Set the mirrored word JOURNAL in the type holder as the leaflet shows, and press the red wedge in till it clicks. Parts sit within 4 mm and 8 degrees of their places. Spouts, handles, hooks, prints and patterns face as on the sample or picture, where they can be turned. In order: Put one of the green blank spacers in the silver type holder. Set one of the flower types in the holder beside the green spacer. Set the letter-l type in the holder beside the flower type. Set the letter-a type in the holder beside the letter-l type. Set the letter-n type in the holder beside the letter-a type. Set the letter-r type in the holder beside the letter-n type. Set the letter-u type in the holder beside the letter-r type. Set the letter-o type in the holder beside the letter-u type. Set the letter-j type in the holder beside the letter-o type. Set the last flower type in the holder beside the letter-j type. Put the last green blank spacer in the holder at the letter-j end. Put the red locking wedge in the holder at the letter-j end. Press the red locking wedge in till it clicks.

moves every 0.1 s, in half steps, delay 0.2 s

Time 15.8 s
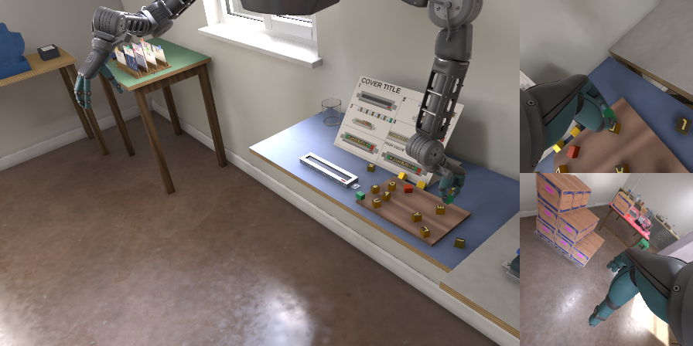C534 R362613547500600500430500428096t515488623i521606624m504606625r487607622e388586653 L605702498497600497411496454009t515470624i515435625m507456564r490458556e601568504

L409500593497496504500
L409500593499496504500
L410500591499496504500
L412500591499496504500
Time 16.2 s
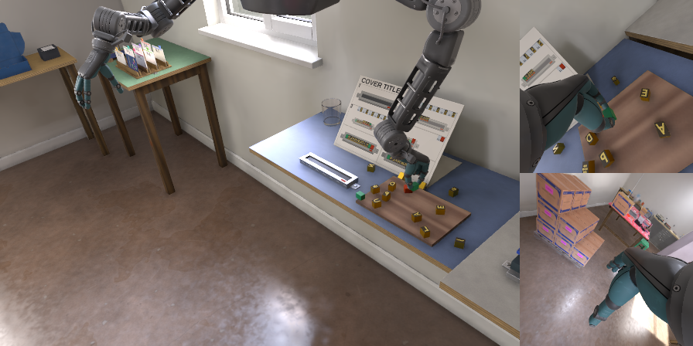C534 R362613547500600500430500428096t515488623i521606624m504606625r487607622e388586653 L586702518495600495413493452009t515470624i515435625m507455564r490458556e601574506

L409500593499496504500
L409500593497496506500e474558520
L410500591497496506500
L408500589497496504500
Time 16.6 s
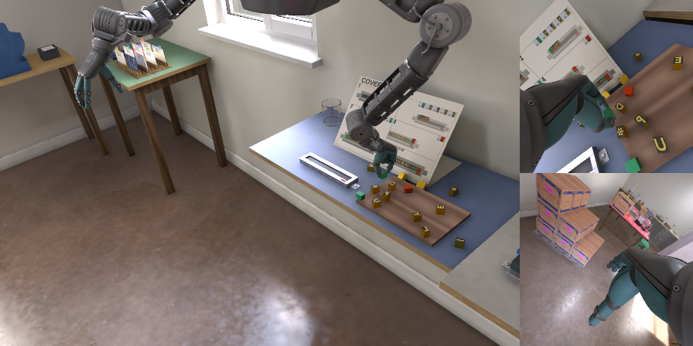C534 R362613547500600500430500428096t515488623i521606624m504606625r487607622e388586653 L569702535493600494414491449009t515470624i515435625m507455564r490458556e598582509

L410500591499496504500
L409500593499496504500
L411500593497496504500
L409500593497496504500
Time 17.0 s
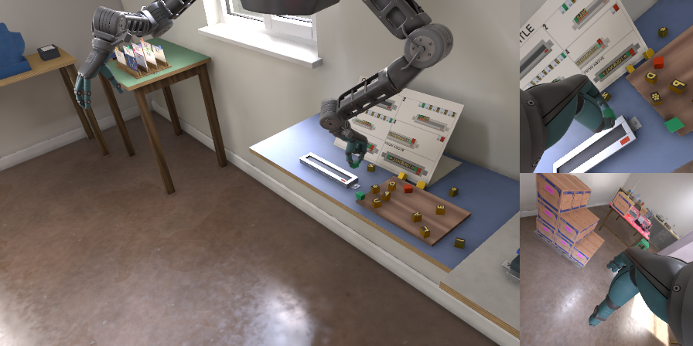C534 R362613547500600500430500428096t515488623i521606624m504606625r487607622e388586653 L547703557489599492416487447009t515470624i515435625m507455564r490458556e589599518

L410500591497496504500
L410498587497496504500
L417502584499496504500t500488496m500500499r499499500
L436516567
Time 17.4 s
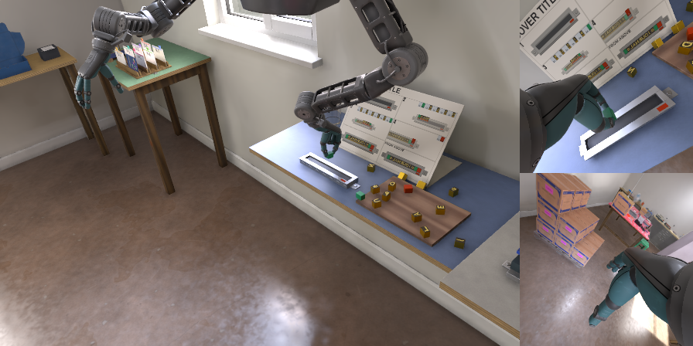C534 R362613547500600500430500428096t515488623i521606624m504606625r487607622e388586653 L528703577487599490418484445009t515470624i515435625m507455564r490458556e576613531

L455530546500498502500
L478536522
L492532509
L500518500
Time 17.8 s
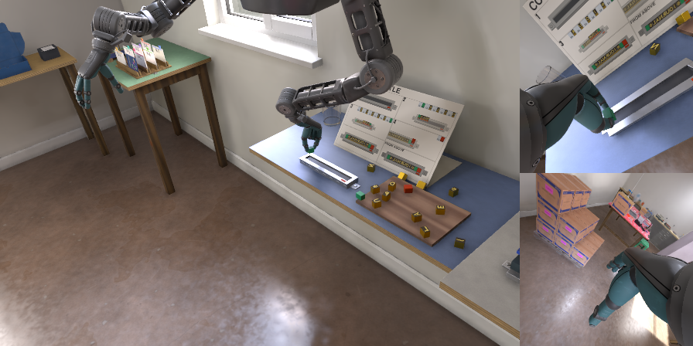C534 R362613547500600500430500428096t515488623i521606624m504606625r487607622e388586653 L516707590486598489420482443009t514470624i515435625m507455563r489457555e567619540

hold
hold
L502500498
hold
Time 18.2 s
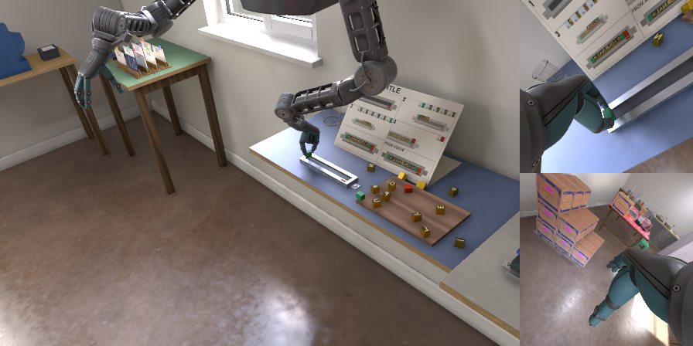C534 R362613547500600500430500428096t515488623i521606624m504606625r487607622e388586653 L515710590486598489420482443009t514470624i515435625m507455563r489457556e566620541

hold
hold
L502506502498502500500
L504512503
L503512505
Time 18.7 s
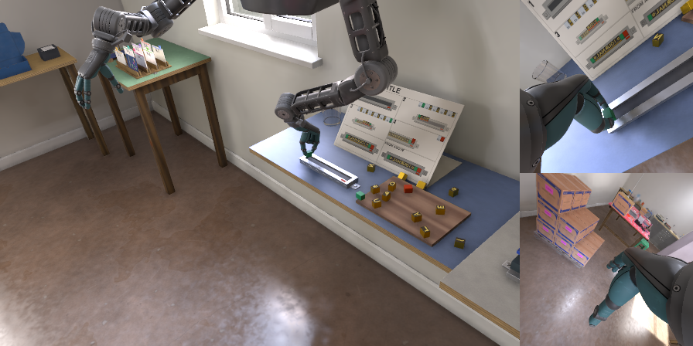C534 R362613547500600500430500428096t515488623i521606624m504606625r487607622e388586653 L516710590486598489419482444009t514470624i515435625m507455563r489457556e566620541

L504508503
L503506505502500498500
L504504503503500494500
L500504500508500487500
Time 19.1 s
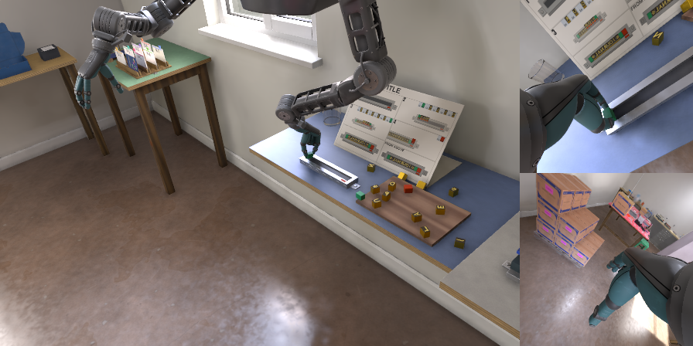C534 R362613547500600500430500428096t515488623i521606624m504606625r487607622e388586653 L516713590486598488419482444009t514470624i515435625m507455563r489457556e565620542

L494504499514500482500
L492504499512500482500
L492504500509500485500
hold
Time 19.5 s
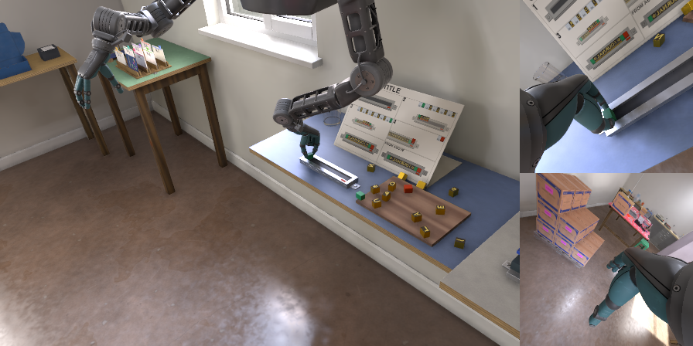C534 R362613547500600500430500428096t515488623i521606624m504606625r487607622e388586653 L516714591495600495418493443010t515471624i515436625m507455563r489457556e560621542

L498500500502500498500
hold
hold
hold
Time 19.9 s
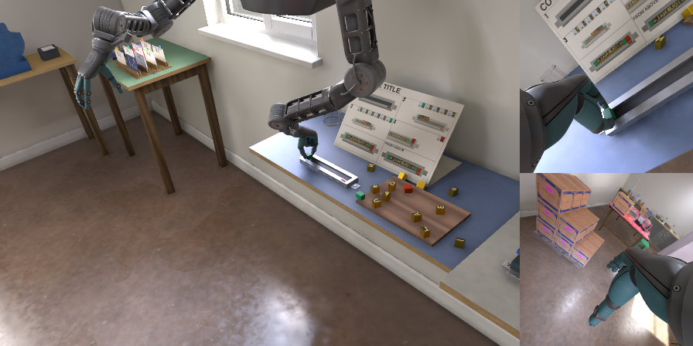C534 R362613547500600500430500428096t515488623i521606624m504606625r487607622e388586653 L515714591500600498418499443010t515471624i515436625m507455563r489457556e559622543

Lt501493499i501506499
Lt499500500i500501500
Lt500502500i500498500
Lt500504500i500496500
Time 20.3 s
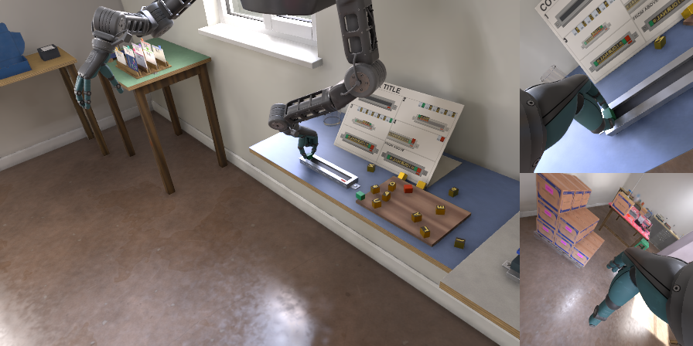C534 R362613547500600500430500428096t515488623i521606624m504606625r487607622e388586653 L515714591500600498418499443010t515471624i515436625m507455563r489457556e559622543

hold
Lt500503500i500498500m500500501
Li500499500m500501505r500502504
Lt501502500i500499500m500501506r500501505
